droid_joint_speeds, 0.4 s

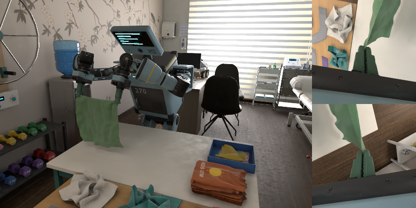R joints 115 23 -62 83 67 -103 -38, 623 -133 1113, 38 2 -92, 92 0 38, 2. L joints 116 22 -64 83 67 -103 -31, 619 124 1113, 39 -1 -92, -92 -9 -39, 2. Torso joints 422. Base. Camera 1487 793 1420, -85 -44 -28, -47 88 2

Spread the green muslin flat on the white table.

[0.09, -0.01, 0.04, 0.02, -0.03, -0.04, 0.03, 1.00, 0.10, 0.02, 0.02, 0.01, -0.03, 0.00, -0.19, 1.00, 0.000, 0.000, 0.000, 0.000]
